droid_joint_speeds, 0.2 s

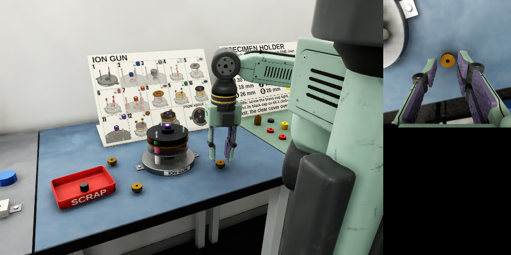R joints 66 94 -79 130 100 -97 -106, 588 -5 45, 0 0 -100, -17 -99 0, 33. Torso joints 597. Base. Camera -15 299 418, 86 -31 -40, -34 -94 1

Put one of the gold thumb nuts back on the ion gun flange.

[0.01, -0.07, -0.10, 0.03, -0.12, 0.04, 0.01, 0.73, 0.000, 0.000, 0.000, 0.00]
